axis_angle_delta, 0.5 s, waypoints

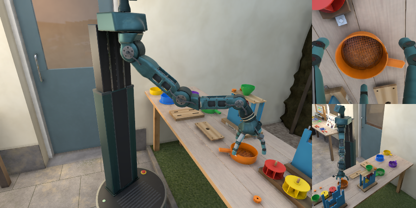R 624 256 71, 0 0 -100, -96 -27 0, 148, tips 0 -84 153, 73 42 153, -73 42 153. Base. Camera 820 -602 632, -63 66 -40, 72 69 1

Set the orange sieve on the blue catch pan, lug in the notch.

position: -0.4 0.9 -1.7; rotation: 0.00 0.02 1.00 1.0; gripper: 12.9; thumb: 0.0 0.4 0.1; index: -0.5 -0.3 0.1; middle: 0.5 -0.3 0.1
